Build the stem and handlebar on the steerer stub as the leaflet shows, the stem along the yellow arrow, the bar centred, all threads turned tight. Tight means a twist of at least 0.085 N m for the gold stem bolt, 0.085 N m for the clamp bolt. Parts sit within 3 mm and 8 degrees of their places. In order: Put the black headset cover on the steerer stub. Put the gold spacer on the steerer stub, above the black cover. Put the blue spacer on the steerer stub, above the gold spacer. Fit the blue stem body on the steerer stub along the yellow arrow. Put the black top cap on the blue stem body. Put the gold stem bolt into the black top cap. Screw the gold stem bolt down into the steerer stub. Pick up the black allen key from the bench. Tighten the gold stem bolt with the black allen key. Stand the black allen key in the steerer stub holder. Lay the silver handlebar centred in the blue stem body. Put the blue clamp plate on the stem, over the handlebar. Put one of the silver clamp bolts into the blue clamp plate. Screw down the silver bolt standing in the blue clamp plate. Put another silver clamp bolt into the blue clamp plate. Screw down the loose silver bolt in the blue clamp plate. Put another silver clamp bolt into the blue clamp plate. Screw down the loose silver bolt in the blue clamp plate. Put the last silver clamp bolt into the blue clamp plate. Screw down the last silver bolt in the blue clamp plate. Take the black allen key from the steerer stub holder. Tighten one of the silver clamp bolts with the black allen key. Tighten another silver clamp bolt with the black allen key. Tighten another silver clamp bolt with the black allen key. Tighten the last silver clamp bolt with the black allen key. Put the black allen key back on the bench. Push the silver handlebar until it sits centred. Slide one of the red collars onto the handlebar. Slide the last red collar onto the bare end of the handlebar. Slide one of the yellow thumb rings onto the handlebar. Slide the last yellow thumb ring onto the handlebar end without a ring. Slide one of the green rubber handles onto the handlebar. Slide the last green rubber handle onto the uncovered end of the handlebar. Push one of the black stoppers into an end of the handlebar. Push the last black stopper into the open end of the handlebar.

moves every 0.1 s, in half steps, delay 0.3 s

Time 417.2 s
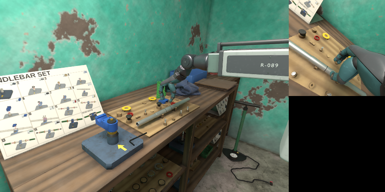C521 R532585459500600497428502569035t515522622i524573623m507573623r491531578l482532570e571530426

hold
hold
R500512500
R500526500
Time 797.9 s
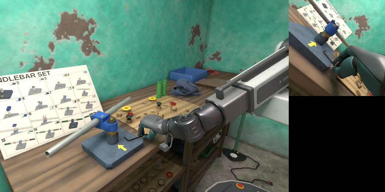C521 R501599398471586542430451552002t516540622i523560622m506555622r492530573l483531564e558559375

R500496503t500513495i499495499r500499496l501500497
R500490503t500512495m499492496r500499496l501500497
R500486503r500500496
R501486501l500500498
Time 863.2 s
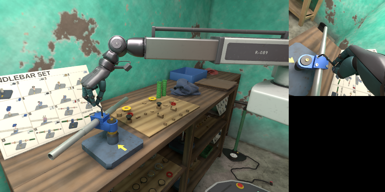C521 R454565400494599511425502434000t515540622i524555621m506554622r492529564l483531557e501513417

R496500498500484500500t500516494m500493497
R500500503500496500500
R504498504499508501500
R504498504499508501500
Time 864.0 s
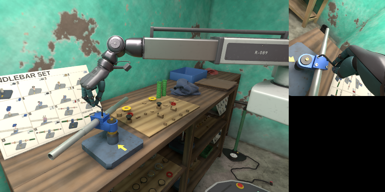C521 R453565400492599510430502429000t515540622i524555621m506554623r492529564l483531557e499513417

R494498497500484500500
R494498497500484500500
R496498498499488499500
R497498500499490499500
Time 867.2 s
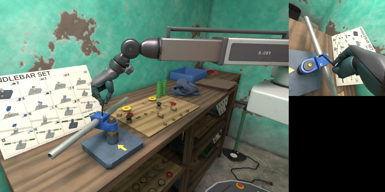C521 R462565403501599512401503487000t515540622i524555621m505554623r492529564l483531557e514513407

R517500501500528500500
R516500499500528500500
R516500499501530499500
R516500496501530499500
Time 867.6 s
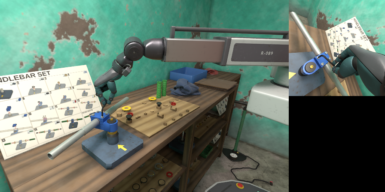C521 R465564403503599512400502509000t514540622i524555621m505555623r492529564l483531557e517513402

R514500495500530500500
R514500495499530499500
R514500495500528497500
R514500492501528499500
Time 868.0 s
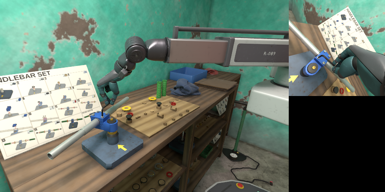C521 R468564402506599511405502532000t514540622i524555621m505555623r492529564l483531557e518513396

R514500492500530500500
R514500492499530499500
R513500491499530499500
R510500490500530497500
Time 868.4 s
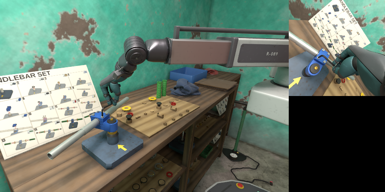C521 R471564400508599510415502552000t514540622i524555621m505555623r492529564l483531557e517513390

R510500490500526497500
R507500493499516499500
hold
hold
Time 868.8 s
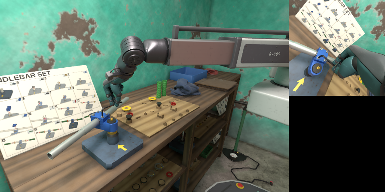C521 R473564398511599508429502570000t514540622i524555621m505555623r492529564l483531557e515513384

hold
R497500503500490500500
R493500507500480500500
R493500510499474499500
R493500510499476499500
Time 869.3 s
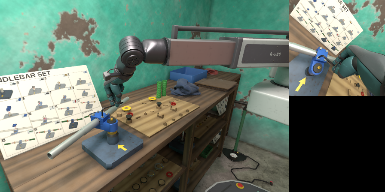C521 R474564398511599507430503571000t514540622i524555621m505555623r492529564l483531557e515513384

R496498507500484500500
R498496504500492500500
R500494503499500501500i498492497
R501496501499506501500
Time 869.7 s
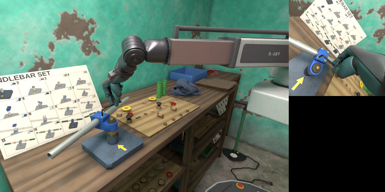C521 R472564400510599509419503559000t514540622i524555621m505554623r492529564l483531557e517513388

R501496501500502500500
R500496503500496500500
R501494504
R501492504499502499500
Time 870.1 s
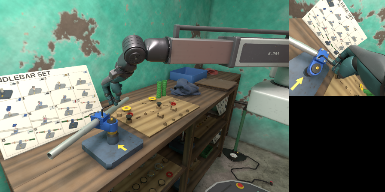C521 R472564399510599509419503559000t515540622i524555621m505554623r492529564l483531557e517512388

R500492503
R500492503500500500500
R500490503
R500488503
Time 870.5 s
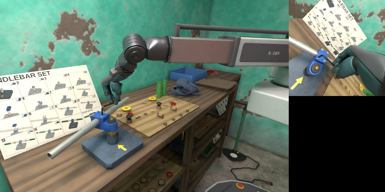C521 R472562400510599509419503558000t515540622i524555621m505554623r492529564l483531557e516511388

hold
R503496503
hold
hold
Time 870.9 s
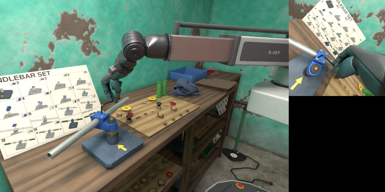C521 R472560399510599509418503558000t515540622i524555621m505554623r492529564l483531557e516509388

R496492504499494496500
R489486505497488491500
R484488507498480489500
R483496508496474484500
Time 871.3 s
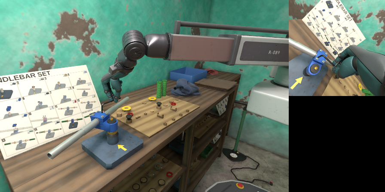C521 R472560399511599509418504557000t515540622i524555621m505554623r492529564l483531557e516508388

R480500508495474486500
R480500508495474486500
R483500508495472489500
R483498508493470490500
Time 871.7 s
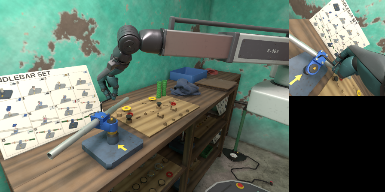C521 R469559400519598509411513543000t515540622i524555621m505554623r492529564l483531557e510505393

R481498509493470490500
R480500508495470491500
R481500506493470493500
R483500508493470493500
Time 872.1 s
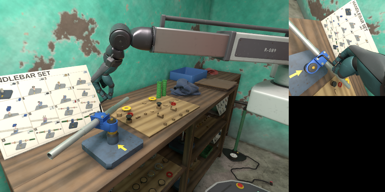C521 R465559401525596510406522525000t515540622i524555621m505554623r492529564l483531557e505504397

R483498508493470496500
R483498508494470497500
R481500509493470498500
R481500509493470498500
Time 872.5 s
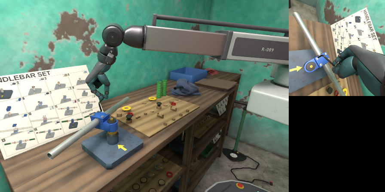C521 R460559403529595512404529498000t515540622i524555621m505554623r492529564l483531557e497503404

R483500508493470501500
R484500509494470503500
R484500509493470504500
R484498507493470504500
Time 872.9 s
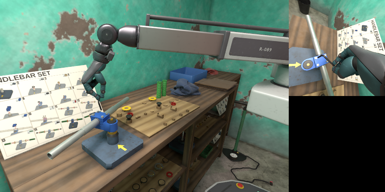C521 R456559404527595515408530475000t515540622i524555621m505554623r492529564l483531557e492503410

R486498508493470504500t502517492m500492496
R484500509493470507500
R484500509493472510500
R484500509494472511500
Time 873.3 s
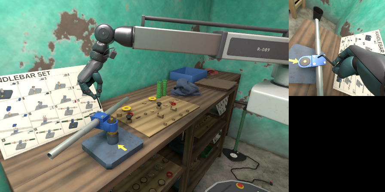C521 R452559405521597516416526453000t515540622i524555621m505554623r492529564l483531557e489504415

R484500509494472511500
R484500509493472512500
R486502508494472514500
R486504508494474514500
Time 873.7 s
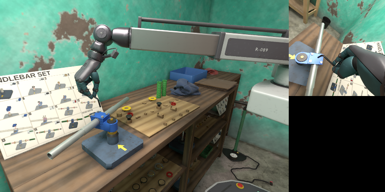C521 R448559406510598515427517434000t515540622i524555621m506555623r492529564l483531557e486505421

R488510508495480513500
R493516507497486508500
R497512506
R500504503499498501500
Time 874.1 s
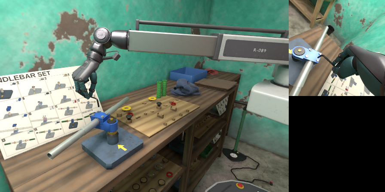C521 R444560407497599511441507420000t515540622i524555621m506555623r492529564l483531557e485508426

hold
hold
R501504501500502503500
R504508502498504504500
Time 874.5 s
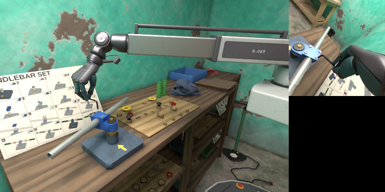C521 R443562408494599510445505417000t515540622i524555621m506555623r492529564l483531557e484510427

R504504502498502504500
R501500501
R501500501
R501502501
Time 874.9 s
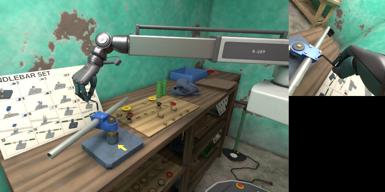C521 R444564408492599509443503418000t515540622i524555621m506555623r492529564l483531557e486512427

R499502501500496500500
hold
R501500504500502500500
R504502507500508500500
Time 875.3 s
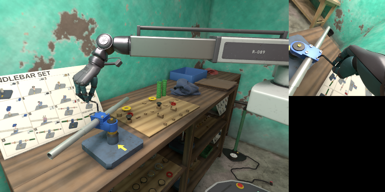C521 R444564407491599509444503417000t515540622i524555621m506555623r492529564l483531557e486512427

R501502504500504500500
R497500500500494500500
R500500500
R501500504500502500500
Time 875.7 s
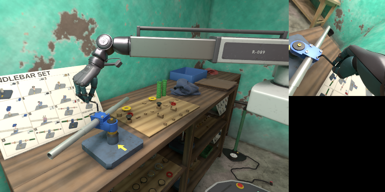C521 R444565408491599510442503418000t515540622i524555621m506555623r492529564l483531557e487513427

R501500504
hold
hold
R504498507500512500500
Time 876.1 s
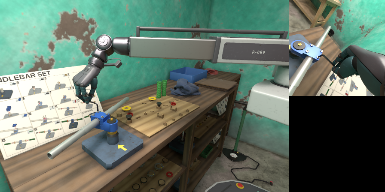C521 R444565408491599510444503417000t515540622i524555621m506555623r492529564l483531557e486513427

R510498510500526500500
R512498513499530501500
R512498513499530501500
R512500513500530500500
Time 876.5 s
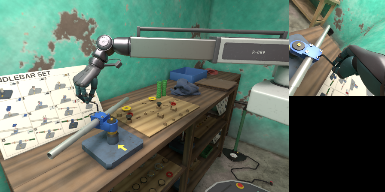C521 R444565408492599510438503422000t515540622i524555621m506555623r492529564l483531557e489513426

R512500510500530500500
R512498510500530500500
R514498509500528500500
R514500509500528500500
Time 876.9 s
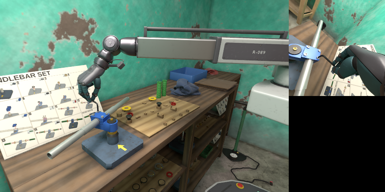C521 R447565411495599511422503438000t514540622i524555621m506555623r492529564l483531557e495513424

R514500509500530500500
R515500508501530499500
R517500506501530499500
R517500506500530500500
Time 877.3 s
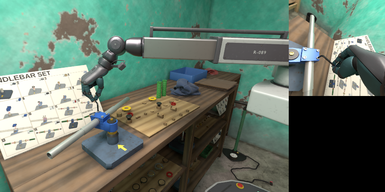C521 R450565412497599512410503457000t514540622i524555621m506555623r492529564l483531557e501513421

R515500505500530500500
R516500502500530500500m500490495
R516500502500530500500
R517500501500530500500
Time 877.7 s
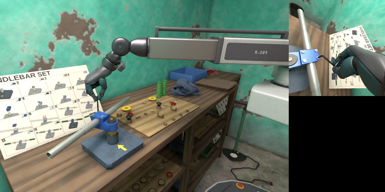C521 R453565413501599513402503479000t514540622i524555621m506555623r492529564l483531557e505513416

R517500501501528499500
R517500498500528497500
R517500498499530499500
R517502498500530500500
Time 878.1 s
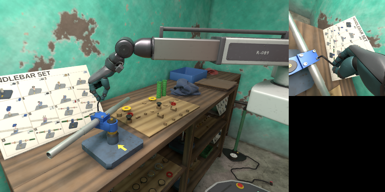C521 R456565414503599513400503502000t514540622i524555621m508555623r492529564l483531557e508513411

R516502496500530500500
R516500493500530497500
R516500493500530497500t504516493i498493498
R513502493500530500500
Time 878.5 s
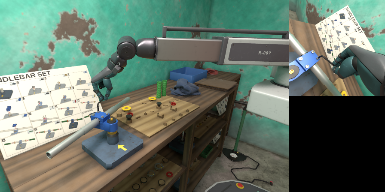C521 R460565413506599512403503524000t514540622i524555621m508555623r492529564l483531557e510513406

R514502492500530500500
R513502491499530499500
R513502491499530499500
R513502488501528499500
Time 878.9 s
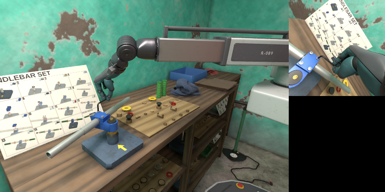C521 R463565412509599510411503546000t515540622i523555621m508555623r492529564l483531557e510513400

R512502489501526499500
R507502493499518499500
hold
hold
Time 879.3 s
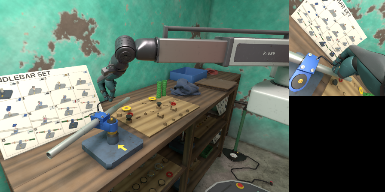C521 R465565410511599508423503564000t514540622i523555621m508555623r492529564l483531557e509513394

hold
R496500501499488499500
R493500504499478499500
R493500507500476500500
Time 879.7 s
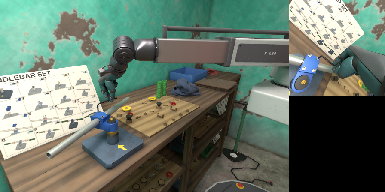C521 R466565410511599507427503569000t515540622i523555621m508555623r492529564l483531557e508513394

R491500508500478500500
R494500505500484500500
R497498503500492500500
R501496501500500500500
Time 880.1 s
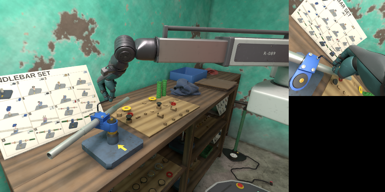C521 R465564410511599509418504557000t515540622i523555621m508555622r492529564l483531557e509513397

R501496501499506501500
R501496501499502501500t504517492i500494498m498490495
R500496503499496499500
R498494504
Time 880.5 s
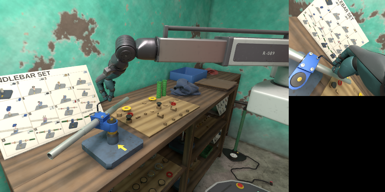C521 R464564411510599510416504554000t515540622i523555621m508554622r492529564l483531557e509512398

R500492503500500500500
R503492503
R503490503
R501488504
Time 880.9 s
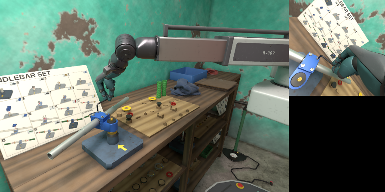C521 R464563411511599509416504553000t516540622i525555621m507554622r492529564l483531557e509511398

R501486504
hold
Rt500517492i498495498
hold
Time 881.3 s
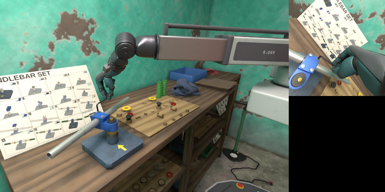C521 R464562410510599509416504553000t517539622i525555621m507554622r492529564l483531557e509510398

Rt499510496i498493498m499497499
R500500503
hold
Rt500504498i499497499m500501500r499500502l500500502
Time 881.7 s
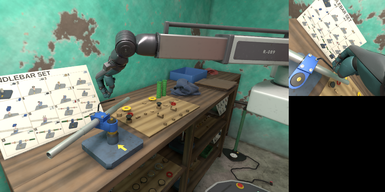C521 R464561411510599509416504554000t517545619i524554621m506549620r492529564l483531557e510509398

Rt499494500i500505501m500508501r499501506l500500508
Rt499487502i501510502m500513502r499500509l499501512
Rt499487502i501510502m500512502r499502510
Ri500507501
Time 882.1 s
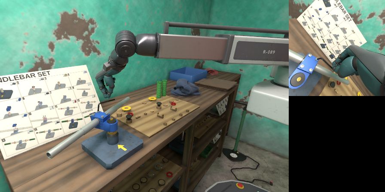C521 R464561411510599509416504554000t516545620i524553621m506551621r492529566l483531558e509509398

Rr500501503l500501504
Rr500501502
R501500504499500501500
R503502506494498505500
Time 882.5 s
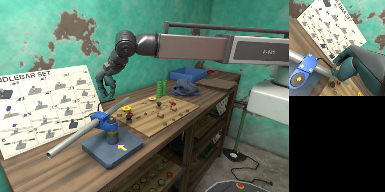C521 R464561411510599509416504554017t515532622i524564623m506564623r491531577l482532569e510509398

R505506509490496512500
R505510511487494515500
R505512511487494515500
R505514511488494514500
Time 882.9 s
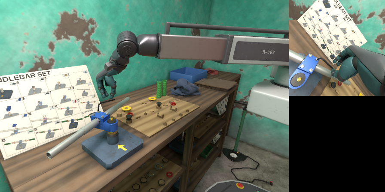C521 R464562411506600505415502552018t515531622i524564623m506564623r491532579l482532570e512510401

R504514510490496512500
R501516507
R501516504
R500510503
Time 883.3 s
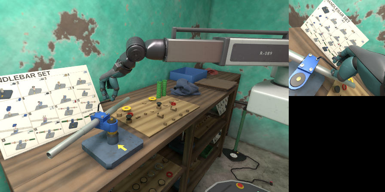C521 R465565412495600497413498549018t515531622i524564623m506564623r491532579l482532570e519515406

hold
hold
hold
Rt500504500i500497500m500496500
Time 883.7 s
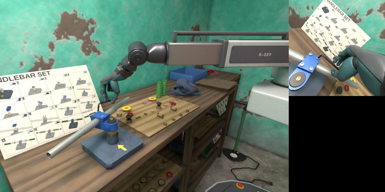C521 R465567413495600496413497549018t515531622i524564623m506564623r491532579l482532570e519517407

Rt500505500i500496500m500495500
Rt500505500m500494500
Rt500504500i500496499m500494500
Rt500504500i500495499m500494500
Rt500504500i500497499m500494500
Rt500504500i499500500m500497500
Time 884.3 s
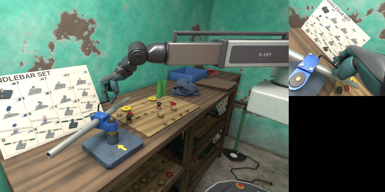C521 R465567413495600496413497549007t515536622i524560622m506558623r491532579l482532570e519517407

Rt500499500i500499500m500500499
Ri500502501
Ri500501500
Ri500498499
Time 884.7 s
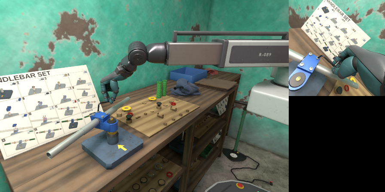C521 R465567413495600496413497549003t515538623i523558622m506555624r491532579l482532570e519517407

hold
Ri500501501
Ri500504501
Ri500503501
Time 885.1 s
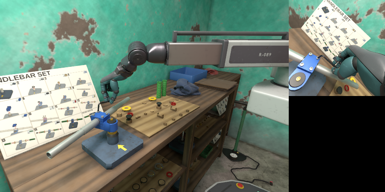C521 R465567413495600496413497549004t515536622i524556621m506555623r491532579l482532570e519517407

Ri500499500
Ri500496499
Ri500495499
Ri500496499
Ri500496499
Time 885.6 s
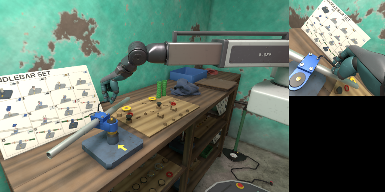C521 R465567413495600496413497549005t515537622i524559622m506555623r491532579l482532570e519517407

Rt500504499i499499500m500499500r500500499
Rt500508497i499498499m500497498r500499496l501500498
Ri499499500m500497499l502499496
Ri499497499m500497499r500499496
